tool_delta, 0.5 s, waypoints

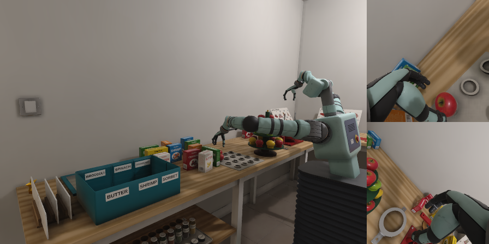R 842 66 1724, 0 100 0, -65 0 76, 51, tips 12 7 104, 18 71 105, 4 71 105. L 259 385 1506, 0 100 0, 65 -1 -76, 63, tips 13 -1 104, 18 -77 106, 3 -77 105. Base. Camera 479, 0 15 99, 100 -1 0

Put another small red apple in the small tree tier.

R500500500500500500501t500499500i500500500m499500500 L501499542501500500501t500499500i499501500m500501500 B500500500
